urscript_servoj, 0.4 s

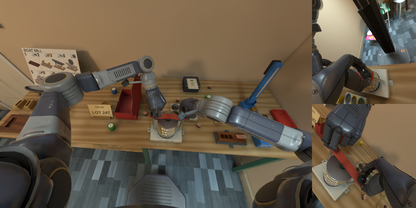R joints 54 70 -96 122 41 -71 51, 431 -114 207, 0 0 -100, 94 35 0, 17, tips 7 31 123, 25 63 126, 7 62 124, -10 43 56, -22 42 51. L joints 20 81 -91 69 119 -93 -101, 431 40 208, 0 -1 -100, 86 51 -1, 18, tips 21 -29 124, 23 -65 125, 5 -58 124, -11 -43 56, -22 -42 51. Torso joints 639. Base. Camera 109 4 712, 60 5 -80, 8 -100 0
servoj([0.9380, 1.2134, -1.6683, 2.1255, 0.7228, -1.2436, 0.8882]) # right
rq_move(211) # right
set_thumb([0.007, 0.031, 0.123]) # right
set_index([0.025, 0.063, 0.126]) # right
set_middle([0.007, 0.062, 0.124]) # right
set_ring([-0.010, 0.043, 0.056]) # right
set_little([-0.022, 0.042, 0.051]) # right
servoj([0.3437, 1.4132, -1.5808, 1.1962, 2.0708, -1.6174, -1.7643]) # left
rq_move(208) # left
set_thumb([0.021, -0.029, 0.124]) # left
set_index([0.023, -0.065, 0.125]) # left
set_middle([0.005, -0.058, 0.124]) # left
set_ring([-0.011, -0.043, 0.056]) # left
set_little([-0.022, -0.042, 0.051]) # left
set_torso([0.639])
set_base([0.000, 0.000, 0.0000])

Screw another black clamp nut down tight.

servoj([0.8544, 1.1801, -1.6552, 2.1415, 0.6141, -1.4139, 1.1015]) # right
rq_move(255) # right
set_thumb([0.028, 0.057, 0.112]) # right
set_index([0.021, 0.044, 0.118]) # right
set_middle([0.005, 0.052, 0.121]) # right
set_ring([-0.011, 0.043, 0.056]) # right
set_little([-0.021, 0.041, 0.052]) # right
servoj([0.2832, 1.4346, -1.5994, 1.1370, 2.0722, -1.7124, -1.9124]) # left
rq_move(255) # left
set_thumb([0.009, -0.051, 0.116]) # left
set_index([0.021, -0.048, 0.119]) # left
set_middle([0.005, -0.048, 0.119]) # left
set_base([0.000, 0.000, -0.0007])
